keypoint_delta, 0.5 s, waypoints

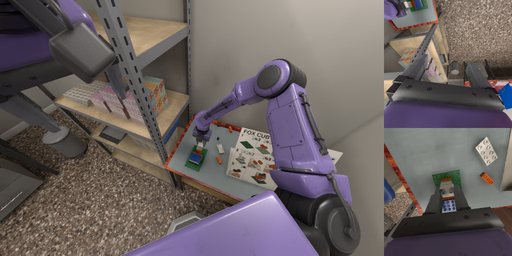R 57 657 415, 1 100 0, 92 0 -40, 30. L -168 135 159, -22 96 20, -69 -1 -73, 94. Base. Camera 756, 0 78 63, 100 0 0

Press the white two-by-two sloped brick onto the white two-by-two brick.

R494506497527501488473501512 L501500501 B500500500
